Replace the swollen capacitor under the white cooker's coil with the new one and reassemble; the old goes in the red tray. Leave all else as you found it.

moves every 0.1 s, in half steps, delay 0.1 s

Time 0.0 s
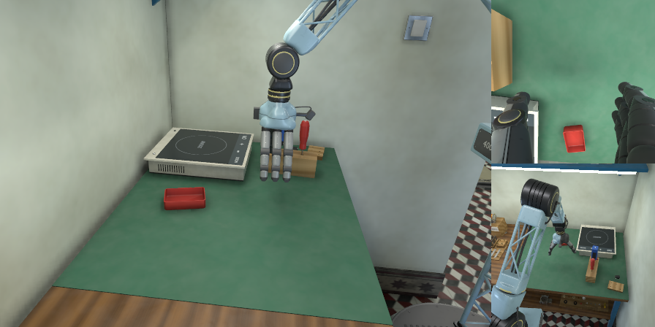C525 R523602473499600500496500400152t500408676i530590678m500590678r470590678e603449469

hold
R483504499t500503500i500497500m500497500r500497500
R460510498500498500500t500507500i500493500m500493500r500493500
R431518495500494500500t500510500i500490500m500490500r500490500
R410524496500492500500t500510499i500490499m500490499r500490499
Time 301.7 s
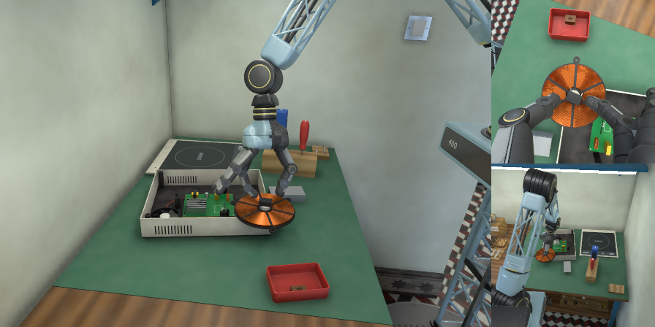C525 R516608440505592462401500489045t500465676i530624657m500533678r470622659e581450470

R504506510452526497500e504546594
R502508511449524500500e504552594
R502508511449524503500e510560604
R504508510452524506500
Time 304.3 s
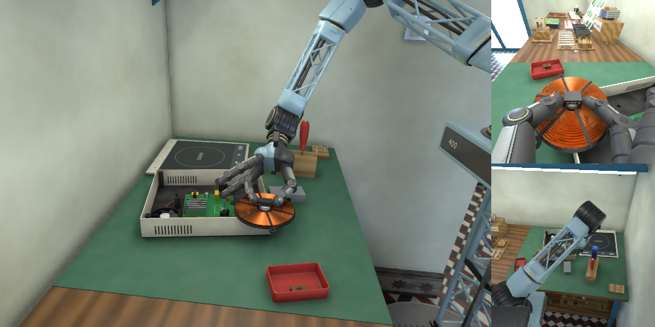C525 R516616443479547414403500524032t500471675i530623658m500526678r470621661e587482516

hold
Rt500503499i500499501m500496499r500502498
Ri500494505r500497503
Ri500493506r500493506
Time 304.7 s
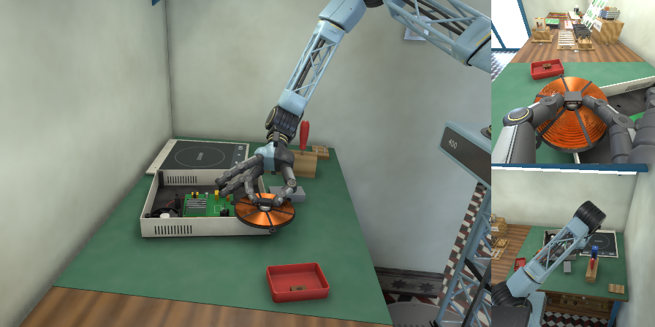C525 R516616443479547414403500524030t500472675i530622659m500525678r470623659e587482516

Rt500503500i500493506r500493506
Ri500493505
Ri500493505
R500498500
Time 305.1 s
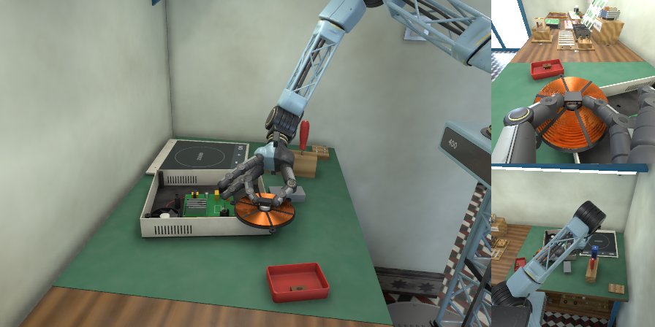C525 R516616443479547414403500524030t500472676i530613666m500525678r470616664e587482516

R499480501504502499500
R496464501510506496500
R489466499522510494500
R479478500533514489500
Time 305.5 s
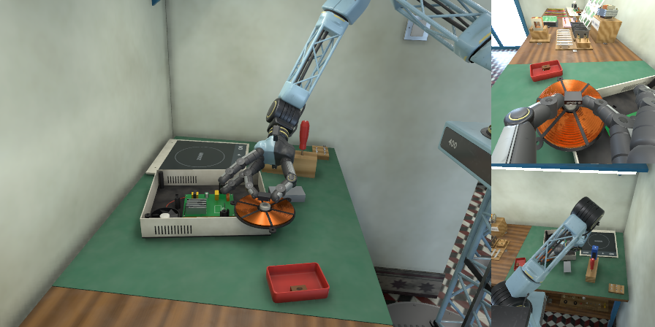C525 R515610443477554419404500528030t500472676i530611667m500525678r470616664e589473510

R473484500542518487500
R470486500543518485500
R474490502542518484500e486426386
R473490503541518482500e487438390
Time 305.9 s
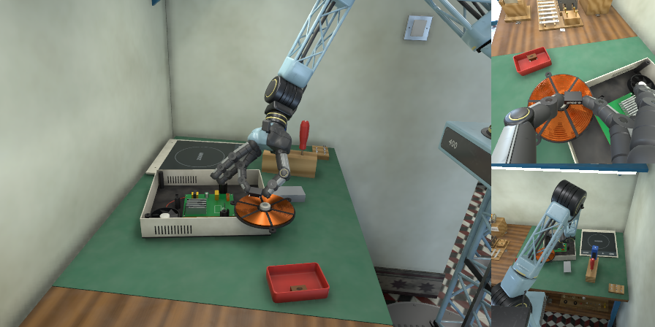C525 R509608444475578443409501541030t500472676i530611667m500526678r470616664e586455489

R474492502535516485500e486452397
R479494500529516487500e481466404
R480496502525516486500e479474408
R480494502525516486500e479480408
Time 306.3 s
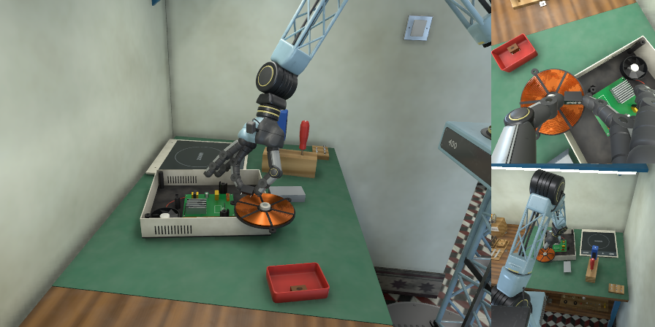C525 R504607445479591464415501552030t500472676i530611667m500526678r470616664e583447469

R477498502523518484500e478488407
R477500502523522484500e475496407
R476500503523522484500e475500409
R474500504522526483500e471508414
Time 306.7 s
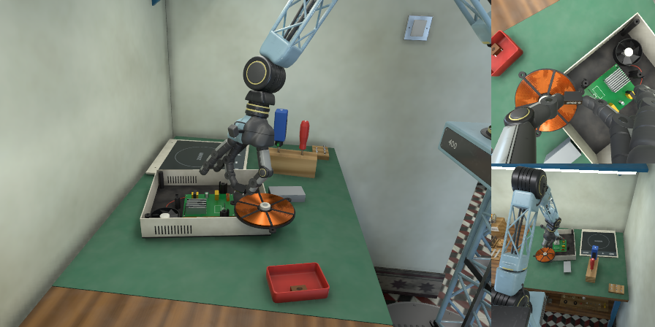C525 R500606446485597481424501565030t500472676i530611667m500526678r470616664e578445450

R468502507521534481500e466518420
R466506507521538478500e463528426
R463508509520546477500e454542423
R458512511518554475500
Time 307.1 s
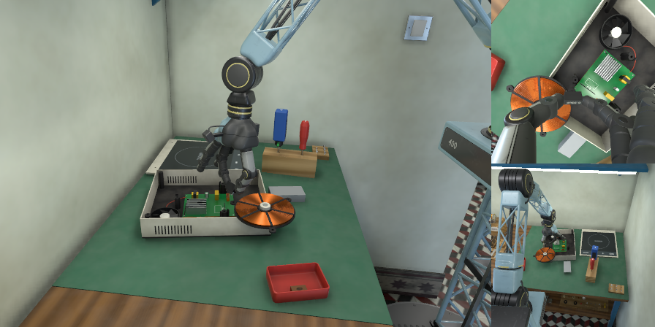C525 R491607448499600498451501587030t500472676i530611667m500526678r470616664e570451435

R457514512518554473500
R460518515517552468500
R469524517516542464500
R479528516516532461500e430606485
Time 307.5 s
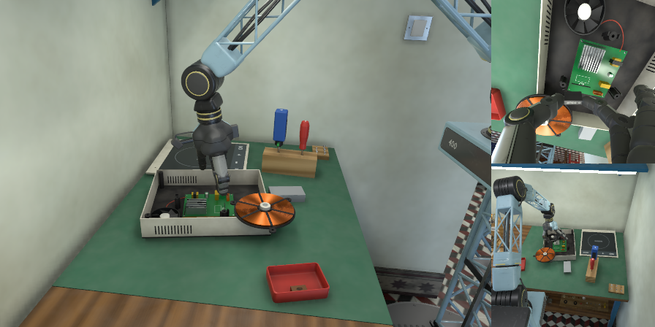C525 R485610450521598505481499598030t500472676i530611667m500526678r470616664e556469423

R486534515515522463500e436606501
R492540515512514468500
R498542515507506478500
R501540513503502489500
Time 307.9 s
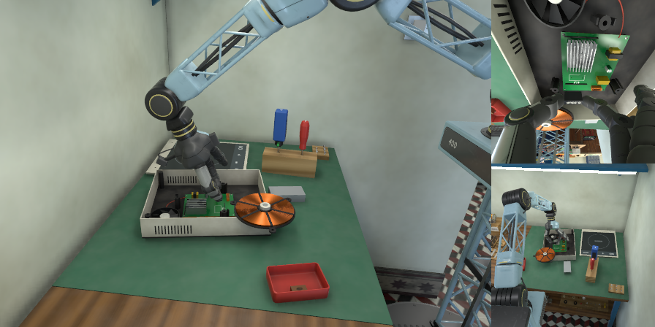C525 R483618453544590509492493599030t500472676i530611667m500526678r470616664e545489423

R502524509
R500510503
hold
hold
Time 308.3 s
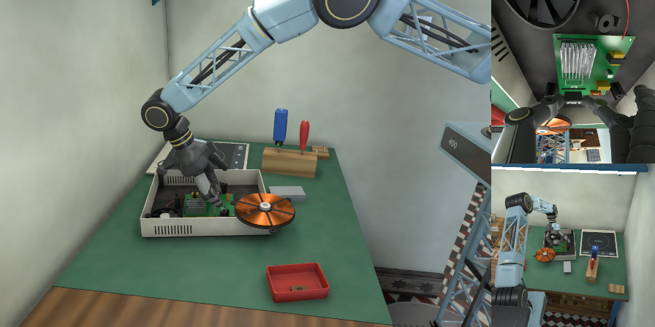C525 R483621454545589510492493599030t500472676i530611667m500526678r470616664e543492424

R500508503499498501500
R501518504
R500522506499498501500
R498518504
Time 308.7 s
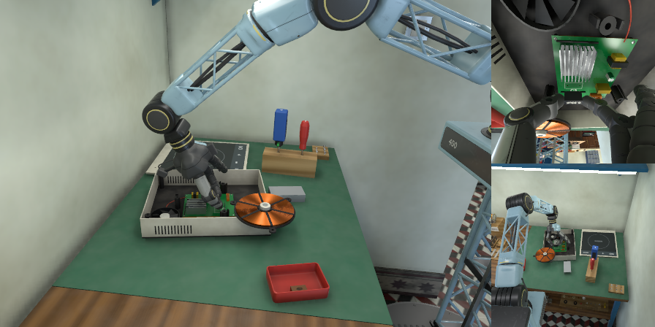C525 R483625455544589509491494599030t500472676i530611667m500526678r470616664e543494425

R500508503
hold
hold
R500500500
R501502501499502499500
